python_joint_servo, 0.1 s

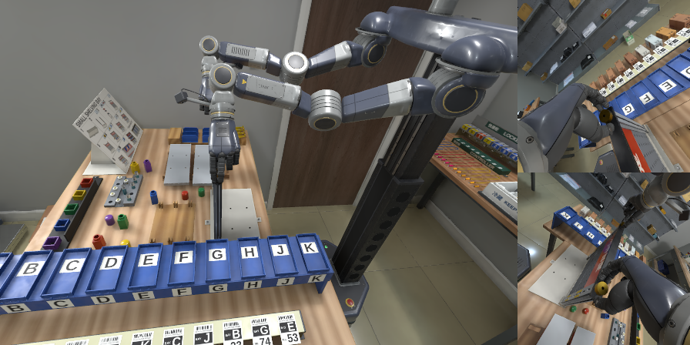R joints -7 78 53 25 -15 -100 -99, 646 -128 1190, 0 -1 -100, -1 100 -1, 32, tips 15 24 124, 24 70 125, 6 71 125, -10 41 66, -21 40 59. L joints -23 72 33 33 -69 -101 88, 646 191 1190, 0 0 -100, 0 -100 0, 32, tips 15 -23 124, 23 -70 126, 7 -70 125, -10 -40 66, -22 -39 60. Torso joints 821. Base. Camera 657 729 1610, -18 -77 -61, -98 15 10
right.servo_j([-0.119, 1.368, 0.927, 0.430, -0.268, -1.750, -1.721])
right.gripper.move(0.032)
right.move_thumb(0.015, 0.024, 0.124)
right.move_index(0.024, 0.070, 0.125)
right.move_middle(0.006, 0.071, 0.125)
right.move_ring(-0.010, 0.041, 0.066)
right.move_little(-0.021, 0.040, 0.059)
left.servo_j([-0.395, 1.249, 0.578, 0.581, -1.213, -1.759, 1.537])
left.gripper.move(0.032)
left.move_thumb(0.015, -0.023, 0.124)
left.move_index(0.023, -0.070, 0.126)
left.move_middle(0.007, -0.070, 0.125)
left.move_ring(-0.010, -0.040, 0.066)
left.move_little(-0.022, -0.039, 0.060)
torso.move(0.821)
base.move(0.000, 0.000, 0.000)

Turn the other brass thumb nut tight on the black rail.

right.gripper.move(0.021)
right.move_thumb(0.015, 0.029, 0.124)
right.move_index(0.023, 0.064, 0.125)
right.move_middle(0.006, 0.066, 0.125)
right.move_little(-0.022, 0.040, 0.059)
left.gripper.move(0.021)
left.move_thumb(0.015, -0.028, 0.124)
left.move_index(0.023, -0.065, 0.126)
left.move_middle(0.007, -0.065, 0.125)
left.move_little(-0.021, -0.039, 0.060)
